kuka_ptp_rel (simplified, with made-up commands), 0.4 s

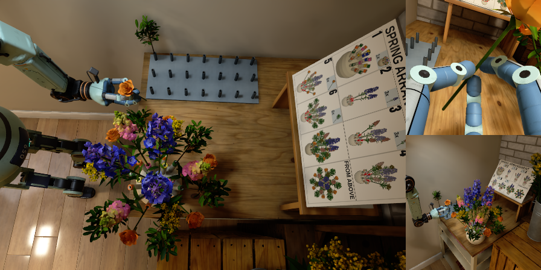R joints -26 34 134 31 -95 99, 514 131 170, 99 -10 8, -8 -97 -24, 9, tips 0 -6 144, 12 9 148, -14 9 147. Torso joints 204. Base. Camera 709 -272 955, 4 32 -95, 100 1 4

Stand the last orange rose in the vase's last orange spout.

PTP_REL {A1 1.19, A2 1.44, A3 4.89, A4 14.88, A5 -8.18, A6 8.99}
GRIP(0.0)
